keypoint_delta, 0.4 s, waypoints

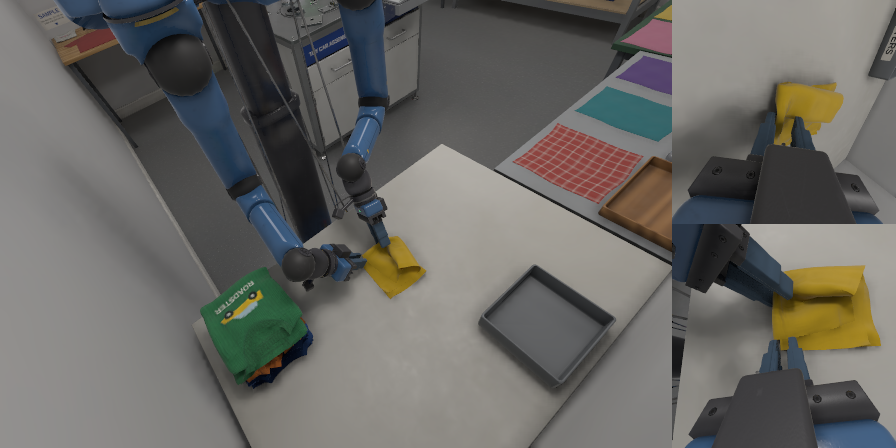R -62 769 471, 55 72 43, 62 -1 -78, 14. L 8 762 525, 28 81 -52, 35 -59 -73, 26. Base. Camera 796, -13 78 61, 99 16 0

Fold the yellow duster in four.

R478470491499509491502508479 L497466521491507502495508515 B500500500
